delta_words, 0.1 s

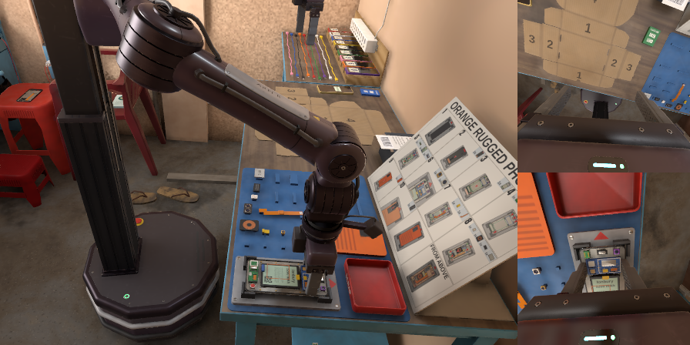R 135 573 443, 0 100 0, -3 0 -100, 57. L 149 292 1056, 0 100 0, 16 0 -99, 110. Base. Camera 607, 4 60 80, 100 -6 0

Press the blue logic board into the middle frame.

R down 1 open 15 L right 0 tipaway 0 B500500500
